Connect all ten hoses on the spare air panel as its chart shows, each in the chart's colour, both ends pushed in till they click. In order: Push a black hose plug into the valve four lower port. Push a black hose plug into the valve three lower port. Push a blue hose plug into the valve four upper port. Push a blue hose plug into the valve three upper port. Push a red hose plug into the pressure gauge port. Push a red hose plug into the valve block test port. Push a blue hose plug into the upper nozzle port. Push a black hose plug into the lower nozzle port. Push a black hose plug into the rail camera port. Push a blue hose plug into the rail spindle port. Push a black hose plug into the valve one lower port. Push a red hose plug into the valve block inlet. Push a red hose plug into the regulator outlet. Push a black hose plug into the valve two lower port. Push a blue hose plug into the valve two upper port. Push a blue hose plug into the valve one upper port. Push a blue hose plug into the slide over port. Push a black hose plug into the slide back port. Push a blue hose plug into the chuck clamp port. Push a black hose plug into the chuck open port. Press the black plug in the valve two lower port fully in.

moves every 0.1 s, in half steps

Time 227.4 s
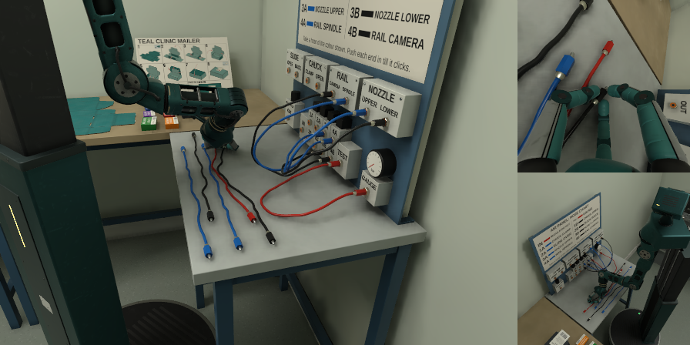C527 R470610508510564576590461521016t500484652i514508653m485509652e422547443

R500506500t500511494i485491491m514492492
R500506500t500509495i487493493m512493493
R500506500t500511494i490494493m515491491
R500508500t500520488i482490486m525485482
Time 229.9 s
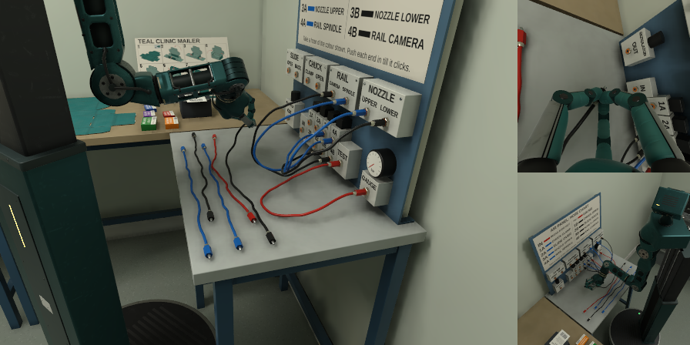C527 R492585501546562564589473462000t500489650i500500645m489506650e418547441

R572486479505538506500
R573498478505538506500
R573508478505538506500
R572516479505540506500t500520488i484491486m526485479
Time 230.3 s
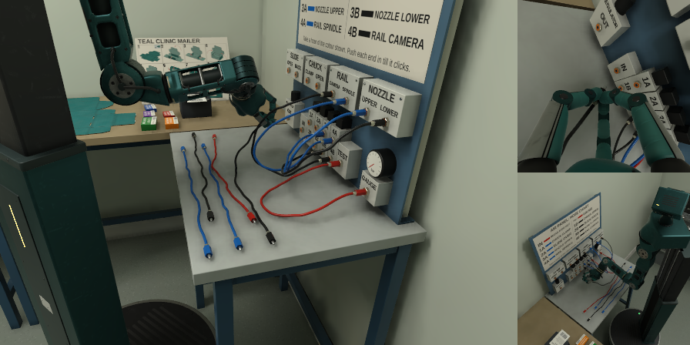C527 R508584496558563551576479439000t500489650i500500645m489506650e423547442

R565528486505540506500t500523485i481489482m529483475
R556536495505538506500t500525483i478487479m532481471
R545544504504532505500t500526481i476486476m533481468
R536546508504526505500m533481469
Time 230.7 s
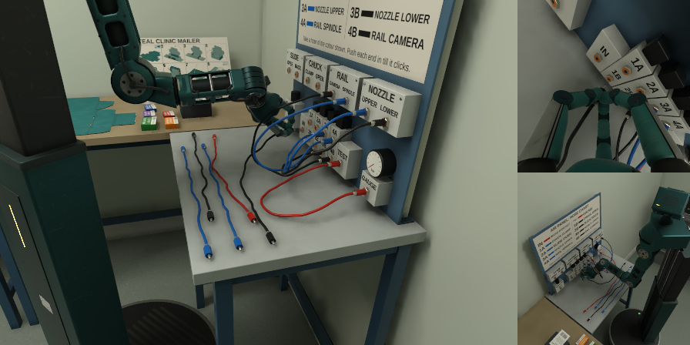C527 R521591494567564537558485420000t500489649i500500645m489506650e428546443

R531542512501516502500
R529532508
R519520506
Rt500524484i479488480m531482472
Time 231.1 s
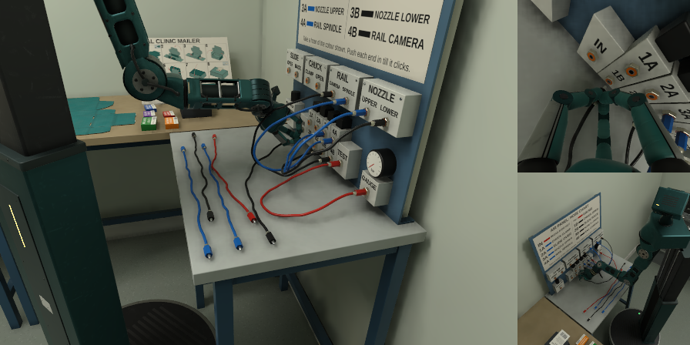C527 R527598495569565532552486416000t500490649i500500645m489506650e433545445

Rt500519488i484491486m526485479
Rt500518489i486492488m524486481
R498500501
hold
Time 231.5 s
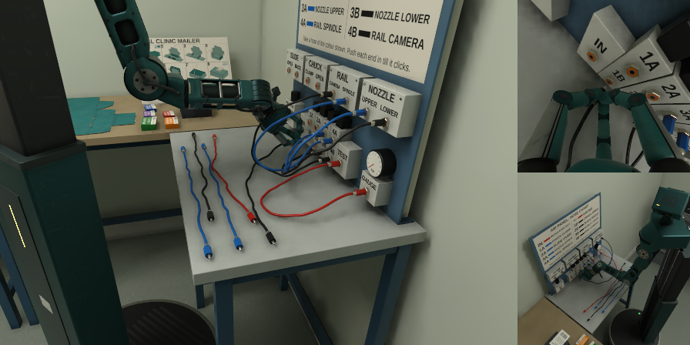C527 R526599495569565532552486416000t500489649i500500645m489506650e433545445

hold
hold
R510500503499502506500
R516498505498504511500
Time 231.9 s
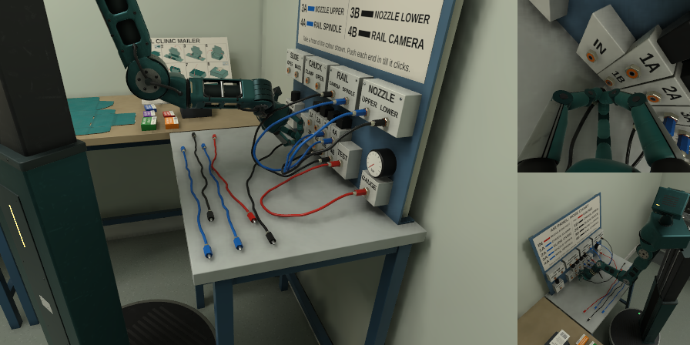C527 R528599496568566531552487416000t500489649i500500645m489506650e434545445

R518498507
R514500505498502504500
R512502503
R512500503
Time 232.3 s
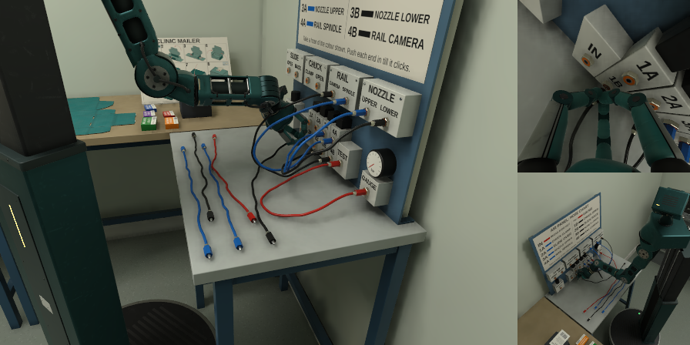C527 R530599496566569530552487415000t500489649i500500645m489506650e438544447

R516498505t500521487i482490485m528484477
R519498506t500524484i480488481m531482473
R519498506502500499500t500526482i477487477m533481469
hold
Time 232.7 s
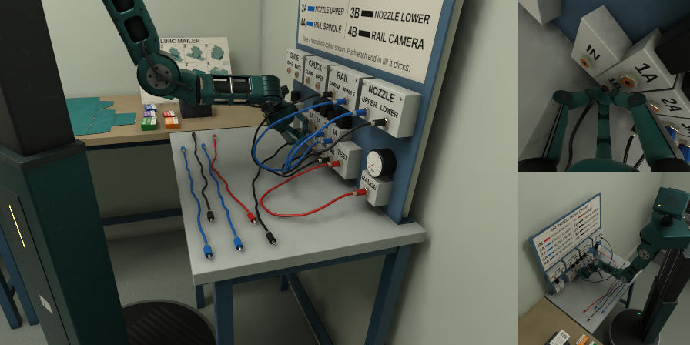C527 R531599497565570530552488415000t500489649i500500645m489506650e440543447

hold
hold
R512498503t500523484i480489481m531482472
R508500501t500511494i494497495m517490488
R507500502t500495501i512507505m499500499
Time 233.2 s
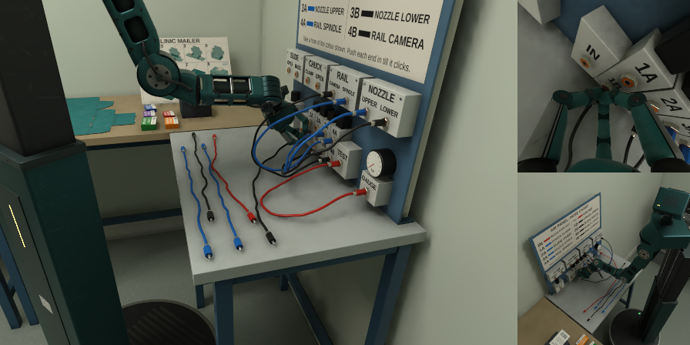C527 R531599497566569530552488415000t500489649i500500645m489506650e440543447

Rt500490503i519511508m492505502
R504500502t500489503i517510507m491505502
R500500500500500497500t500492503m491505503
R500500503504502485500t500498501i510506504m497502501
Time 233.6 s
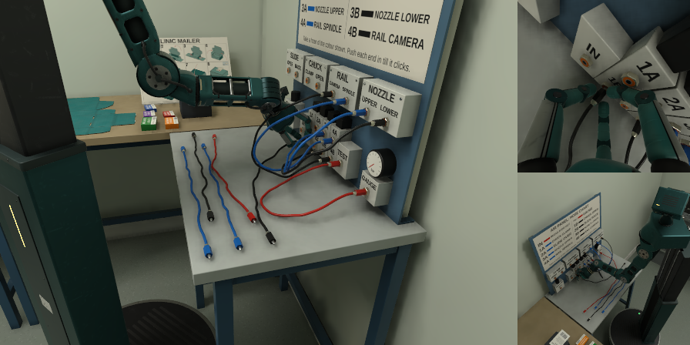C527 R531599497567568530551488415023t500478653i512507650m480511653e440544447

R497502502507502472500i510506504
R495506504508502467500i510506504m501499500
R494506502508504464500i508505502
R492508503508504464500
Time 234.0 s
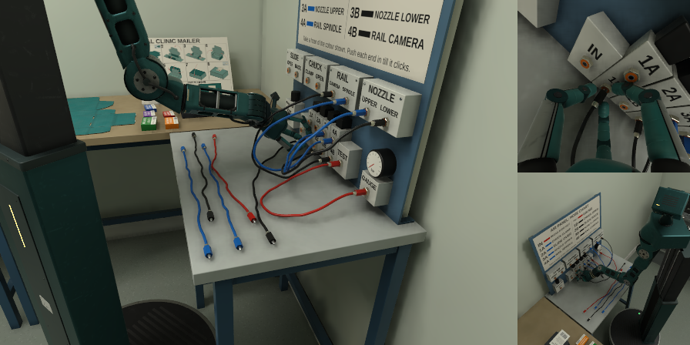C527 R530600497582548532545481413029t500478653i521512654m481511653e433545445

R491508502508504467500
R492510499508504467500i498499499
R492512499508504467500i495497499
R493512500508502467500i495497499
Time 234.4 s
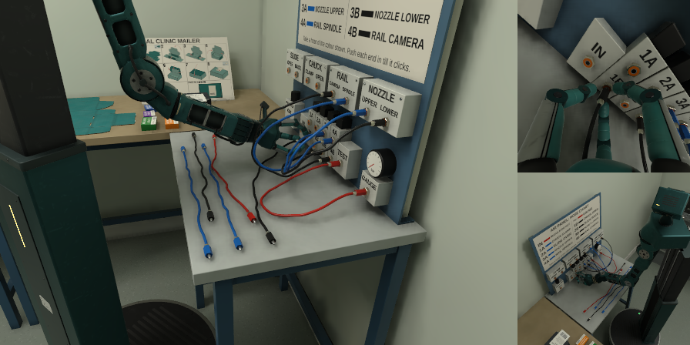C527 R529602497591526531538477410028t500478653i520512653m481511653e431546445

R496508501508504467500
R499504498503504478500
hold
hold
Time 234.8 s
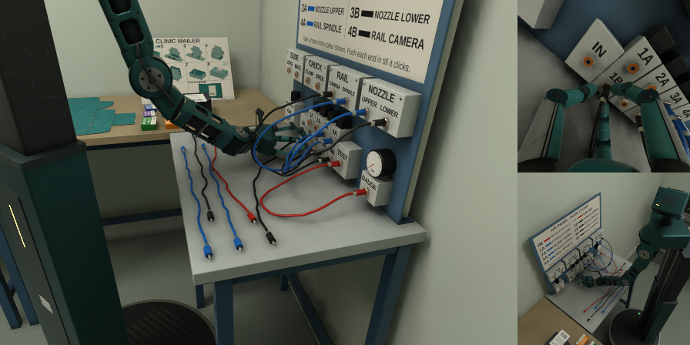C527 R529602497594514530533474409026t500478653i519511653m481511653e435545447

Rt500504500i497498500m503498500
Rt500506500i495497500m505497500
Rt500506500i495497500
R500500500t500506500i495497500m505497500
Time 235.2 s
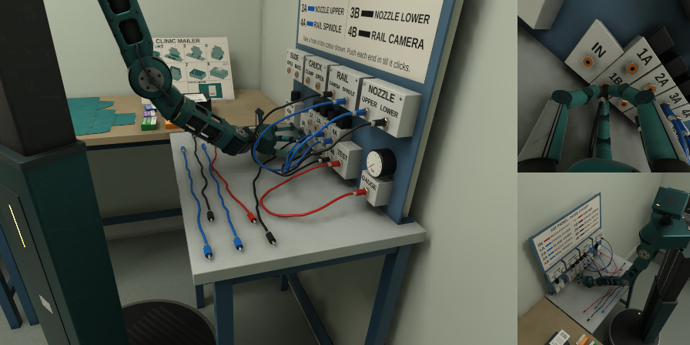C527 R529602497594514530533474409015t500485653i514508653m486508653e435545447

Rt500506500i495497500m505497500
Rt500506500i495497500m505497500
R500500500502500499500t500507497i491495496m508495496
Rt500521488i475485482m525485483
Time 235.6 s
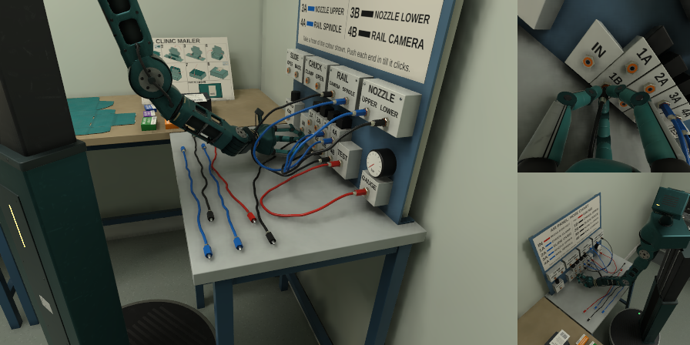C527 R529602497594513530533474409009t500488653i511506654m488507653e435545447

Rt500532478i462478466m538478467
R500500500t500535474i459477460m540477460
Rm540477461
Rt500534475
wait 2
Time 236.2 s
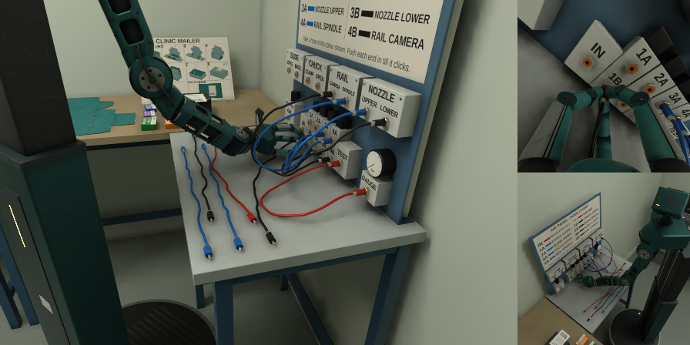C527 R529602497594513530533474409006t500490653i510506653m490506653e435545447

hold
hold
R498502501
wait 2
R501500502499504506500
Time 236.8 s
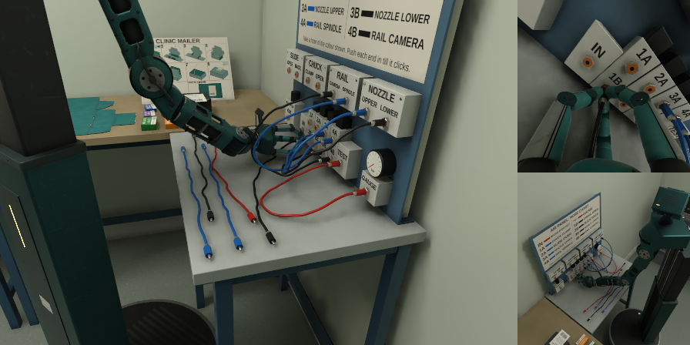C527 R529602497594513530533474409006t500490653i510506653m490506653e435545447

R504500505497506510500
R509498506498506507500
R516500505
R526500508
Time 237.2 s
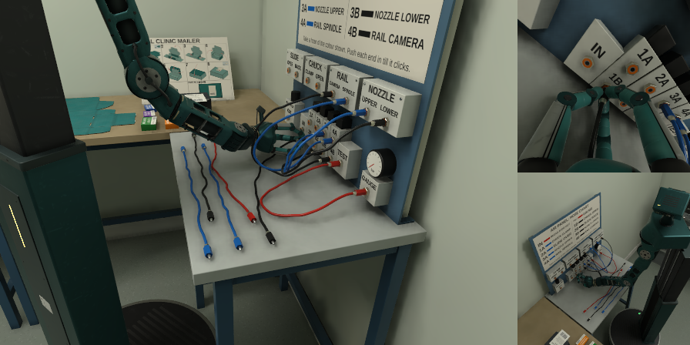C527 R529602497595517527531475408006t500490652i510506652m490506653e433545447

R532500509
R536500511
R538500511
R538498511
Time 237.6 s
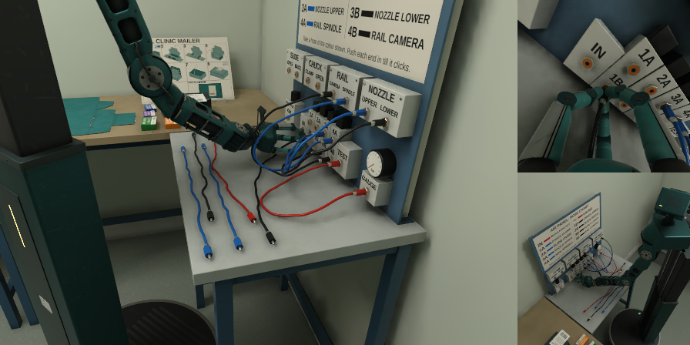C527 R530602498595517527531475408006t500490652i510506652m490506652e436544448

hold
hold
hold
R520500507
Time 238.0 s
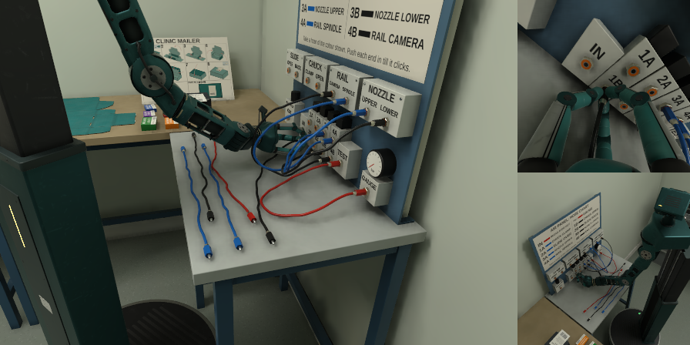C527 R530602498595517527531475408006t500490652i510506652m490506652e437544449

R511500504
R503500500
R497500500
R494500499
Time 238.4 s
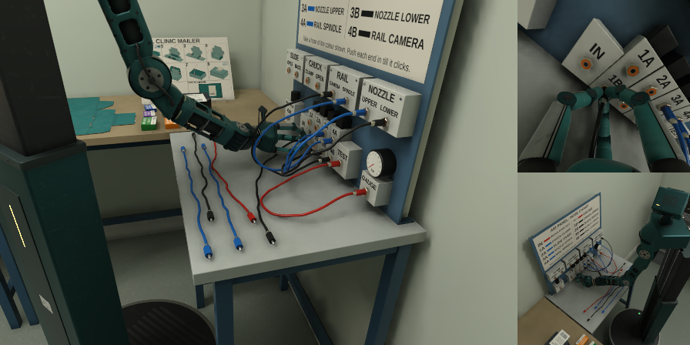C527 R530602498595517527530475408006t500490652i510506652m490506652e434545447

hold
hold
R498502501t500533476i461477462m539477462
R500502500t500524484i470483475m530483475
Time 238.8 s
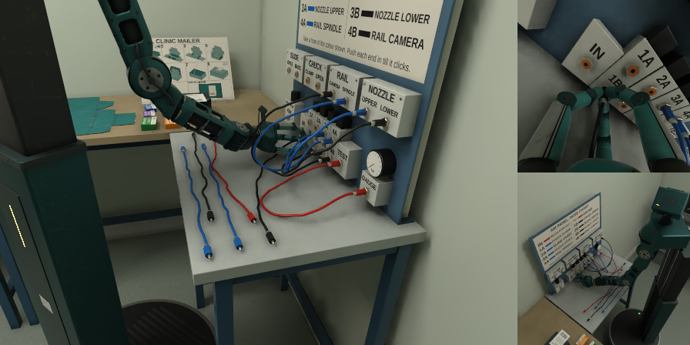C527 R530602498595517527530475408006t500490652i510506652m490506653e434545448

Rt500504495i491495492m509495492
Rt500489499i508504499m493504499
Rt500487500i510506500m490506500
R494500499t500487501i510506501m490506501
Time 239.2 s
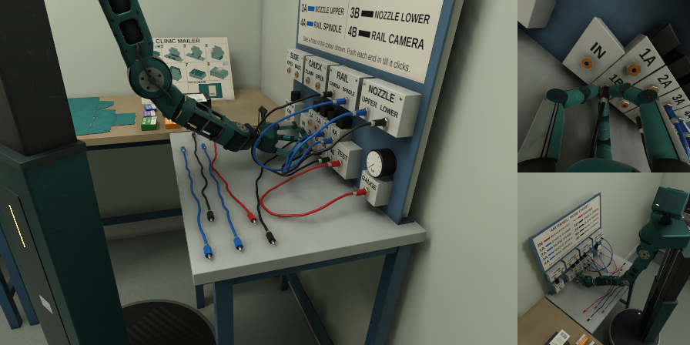C527 R530602498595517527531475408024t500479652i517510652m483510652e434545448

R481492494t500495501i506503501m494503501
R463484488t500500501i501501501m499501501
R444470479
R435456474500502503500
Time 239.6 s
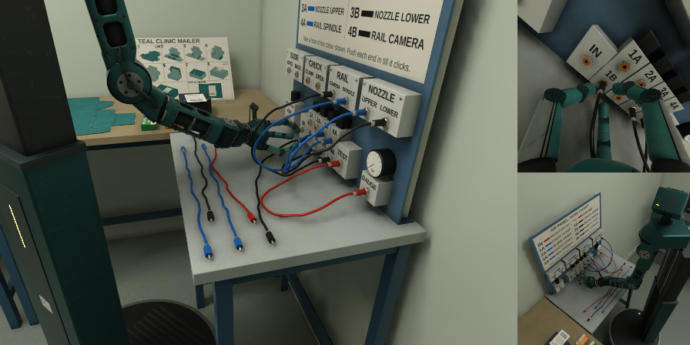C527 R521598495595518527531475408030t500477653i520512653m480512653e424547443

R441444472499508508500t500501500
R454436472498514514500
R466430471500520517500t500501500i499499500m501499500
R479426468502522519500t500501500
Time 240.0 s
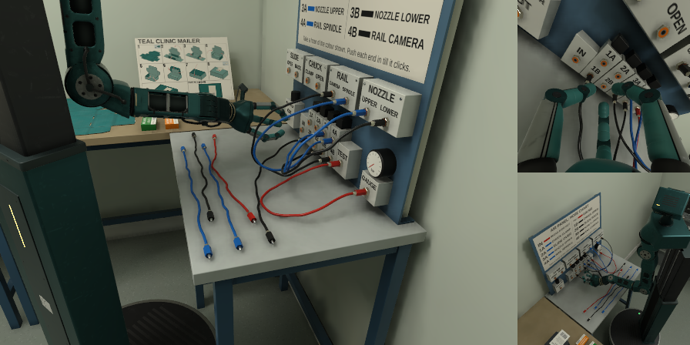C527 R512585488594528517524477406029t500478653i520511653m480511653e406546436

R488424464502522519500
R490420457500524520500
R490414447501528522500
R490418433501532522500
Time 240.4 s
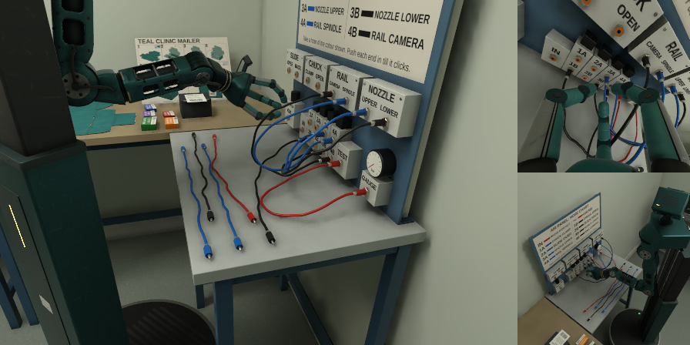C527 R510568478591542501510480403027t500478653i519511653m481511653e400545433

R490430420501534522500
R487452410502532519500
R485474404500532517500
R482500399500532517500
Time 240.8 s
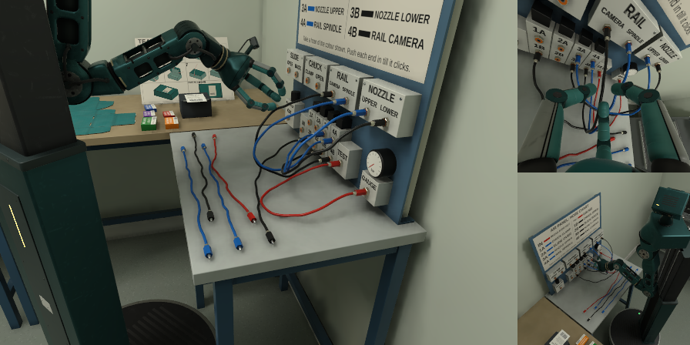C527 R506560459582554482491481402027t500478653i519511653m481511653e397545434

R482516399499534516500
R480530400498534514500
R478540404497534512500
R479546406498534511500
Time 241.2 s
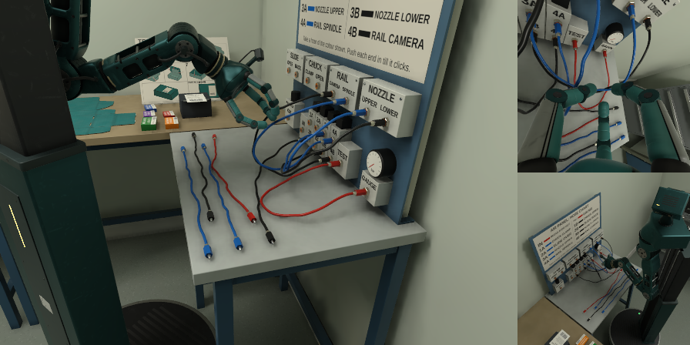C527 R501566438570561463470478407027t500478653i519511653m481511653e392544438

R480550410497534510500
R481558414496534511500
R482566419493534510500
R486574428493532510500
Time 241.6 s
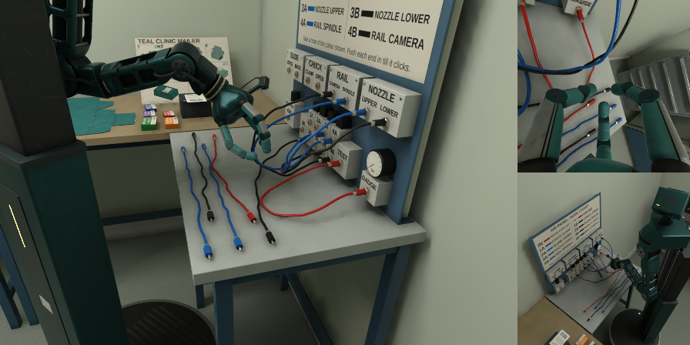C527 R497579420554564446450473418027t500478653i519511653m481511653e391544442

R489580438494532509500
R495584454494532509500
R498584471493532510500
R502572486492528509500
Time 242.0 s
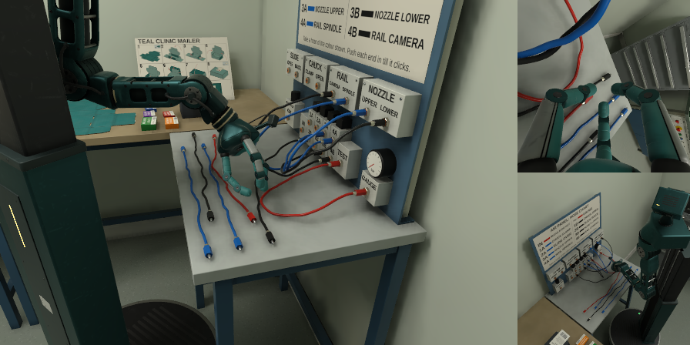C527 R495596410536565433435465432027t500478653i519511653m481511653e397545442

R504558495493522508500
R504538499496514505500
hold
R500504500500502500500
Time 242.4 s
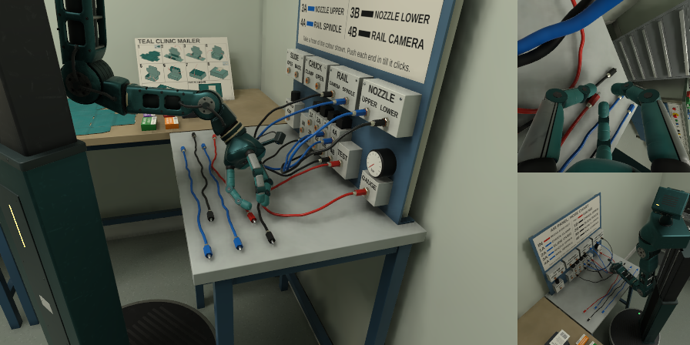C527 R496603410528564428431461439027t500478653i519511653m481511653e403546440

hold
hold
hold
hold
hold
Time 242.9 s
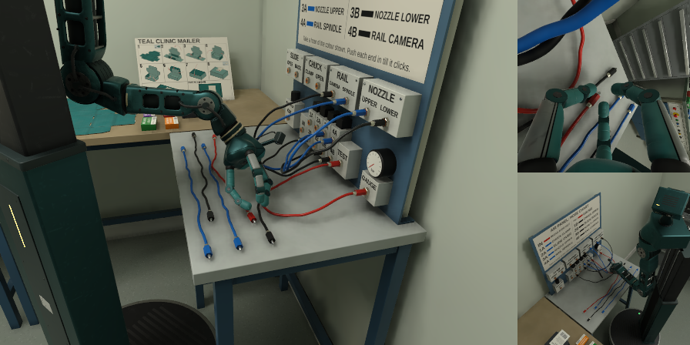C527 R496603410528564428431462439027t500478653i519511653m481511653e403546440

R488512497
R478524491500498500500
R482530493
R493528498t500503500i497498500m503498500
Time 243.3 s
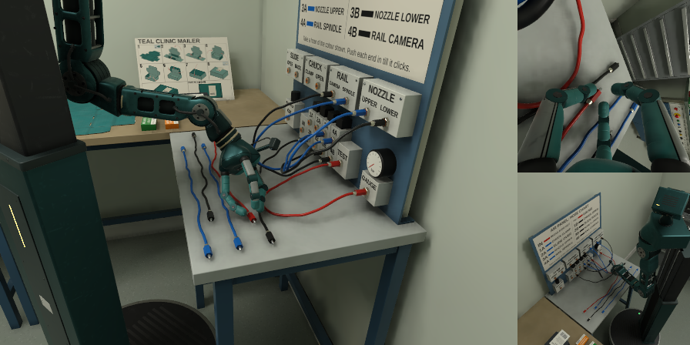C527 R493607409528564428431462438027t500478653i519511653m481511653e401546441

R500520500t500505500i495497500m505497500
R501512502t500505500i495497500m505497500
R500508500t500503499i495497498m505497498
R497508500t500511495i485491492m515491492
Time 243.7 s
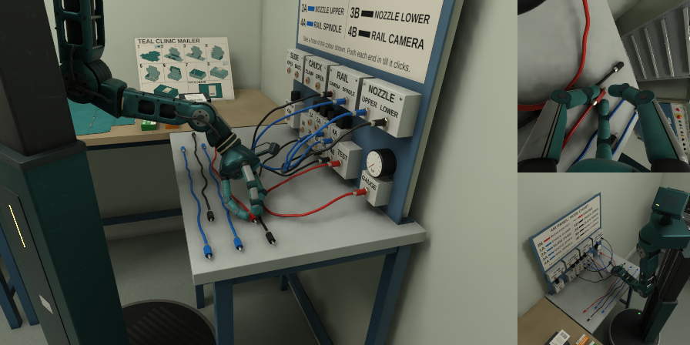C527 R493609409529564428431462438015t500484652i514508652m486508653e401546441

R496510498t500502499i496498498m504498498
Rt500505498i494496497m508496496
R496510498t500510496i492495495m513492492
Rt500513493i487492491m518490488
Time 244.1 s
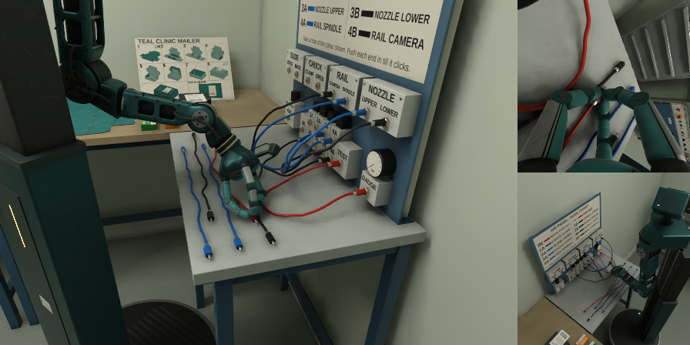C527 R493610409529563428431462438003t500488650i504502647m490506651e401546441

R496512498t500523486i479488482m529483477
R496514498t500528481i475486476m535480468
Rt500528481i475486476m535480467
hold
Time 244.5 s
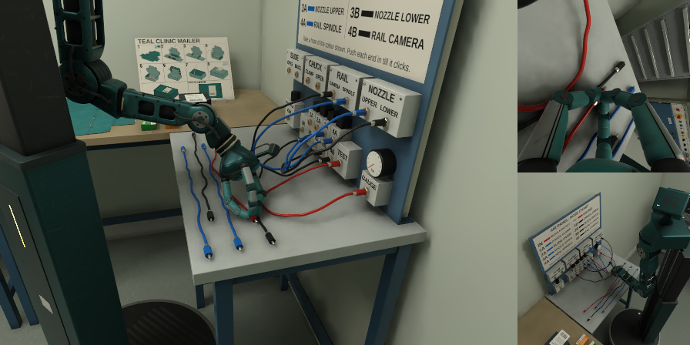C527 R493610409529563428431462438000t500489650i501501645m490506651e402546441

Rm536479467
hold
hold
R496512498
R496506498
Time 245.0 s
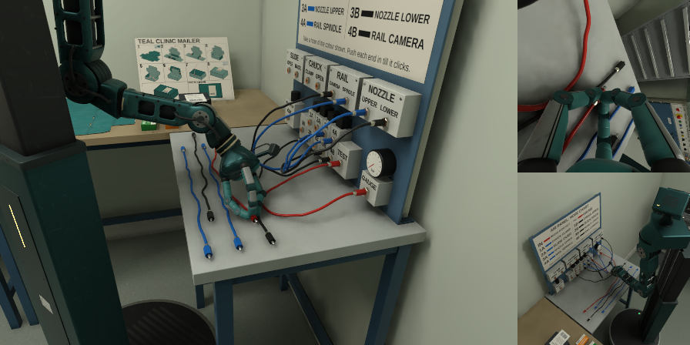C527 R493610409529563428431462438000t500489650i501500645m490506651e402546441

R496496501502500503500
R494480502504496502500
R491456512508486504500
R485436524514474505500t500523485i481489482m531482473
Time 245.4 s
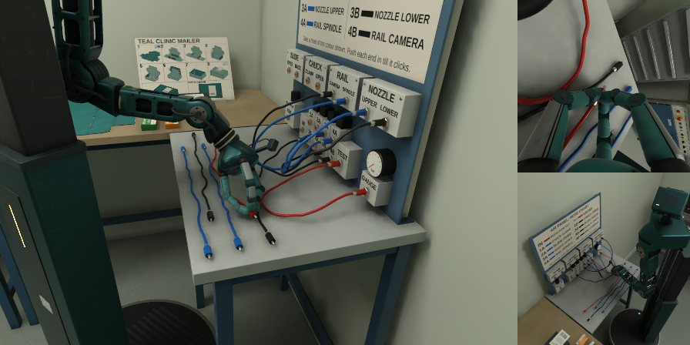C527 R492606410531566432434463434000t500489650i500500645m490506651e398546441

R480424540515466506500t500519489i485491488m527485479
R476420551516464508500t500522486i482490484m530483474
R473420558514466509500t500525484i479488480m533481470
R473424560514466509500t500528480i476486475m536479465
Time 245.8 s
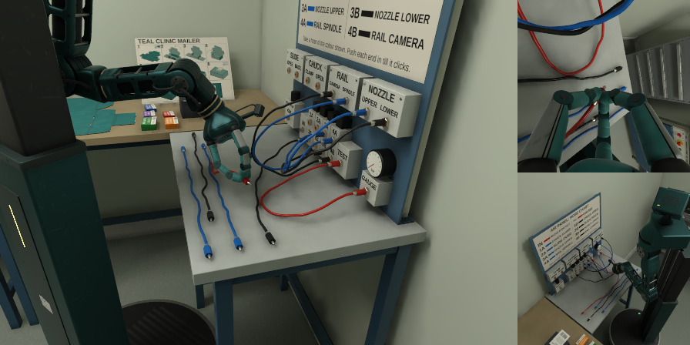C527 R488589420542575448455468417000t500489650i500500646m490506651e390543443

R475430566513464510500
R478436574512464509500
R481446582510464510500
R486456588509464508500
